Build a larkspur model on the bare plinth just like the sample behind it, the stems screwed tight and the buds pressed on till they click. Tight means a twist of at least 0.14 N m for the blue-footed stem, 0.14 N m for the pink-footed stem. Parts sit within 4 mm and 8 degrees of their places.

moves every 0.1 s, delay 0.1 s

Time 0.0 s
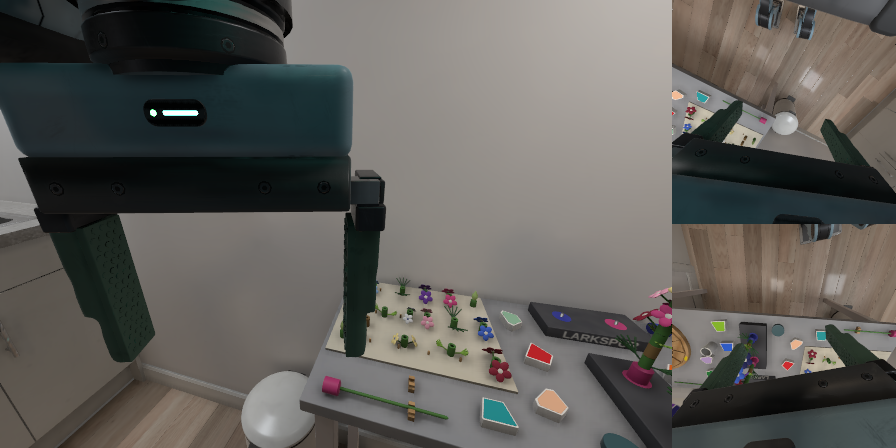C520 R588546285499600500400499496110e630503221 L486529277500600499400499497110e415503271 E498520

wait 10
L499501501
L496505506
L491511513
L485518521
L481523527
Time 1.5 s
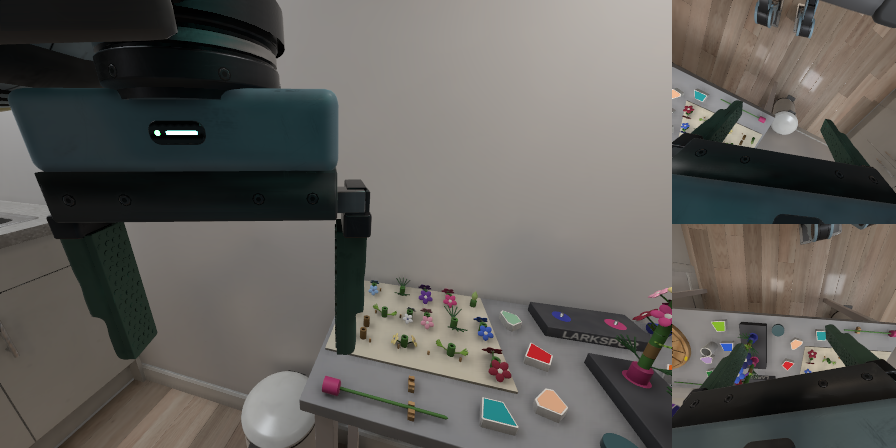C520 R588546285499600501400499496110e630503221 L483533281500600499400500497110e411507273 E498520

L478526531
L477527533e481521504
L476528533e482519502
L477527532
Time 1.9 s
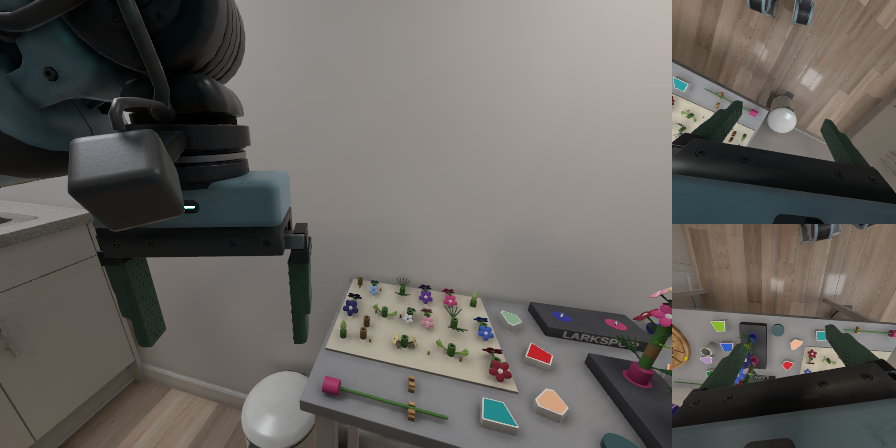C520 R588546285499600500400499496110e630503221 L474544294500600499400500497110e403516274 E498520

L480524529
L483521525
L487515518
L492509511
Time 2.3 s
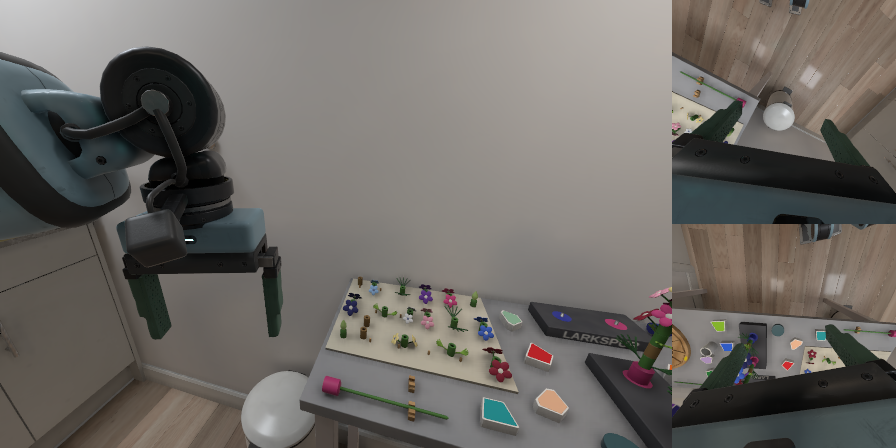C520 R588546285499600501400499496110e630503221 L466554306500600499400500497110e399523275 E498520

L496504505
hold
hold
hold
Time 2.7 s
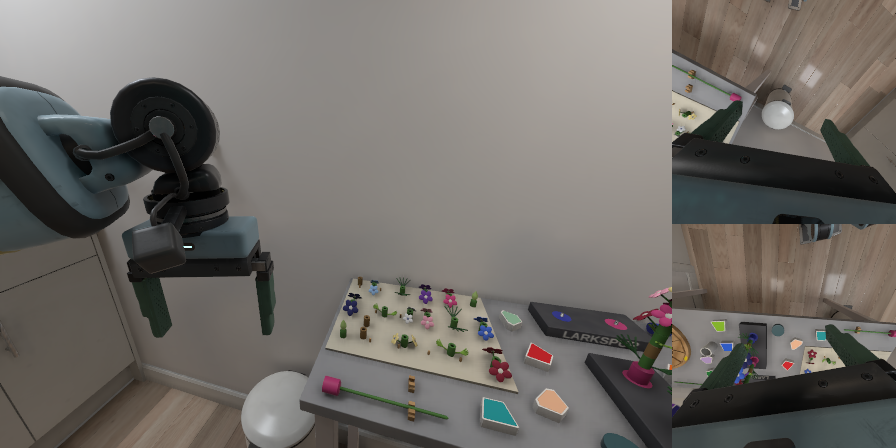C520 R588546285499600500400499496110e630503221 L464556308500600499400500497110e398524275 E498520

E491504
E467516
E434532
E405547
E389555
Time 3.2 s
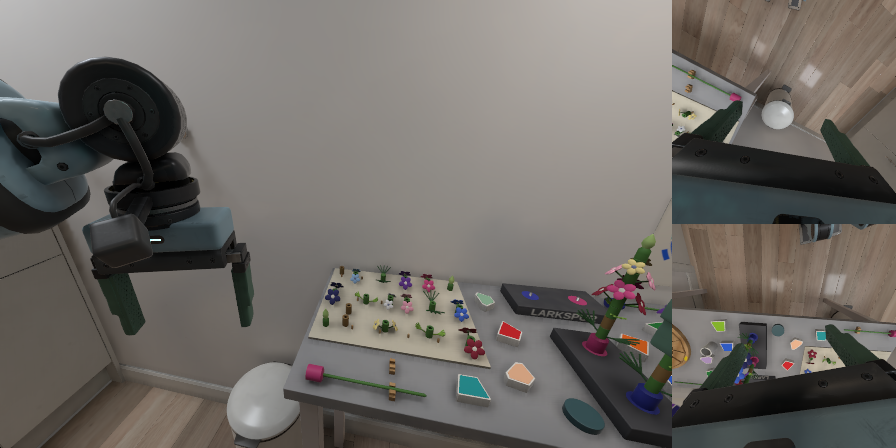C524 R580545295499600500401500485110e630502236 L455554303500600499401500486110e393522264 E492523

E393553
E418541
hold
hold
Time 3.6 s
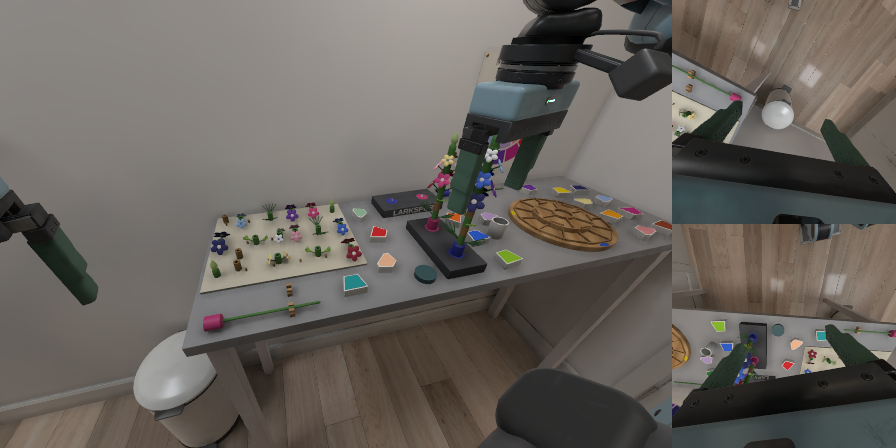C537 R540539326499600500419499441110e611496296 L424549276500600499419500442110e388517212 E465537

hold
hold
hold
hold
hold
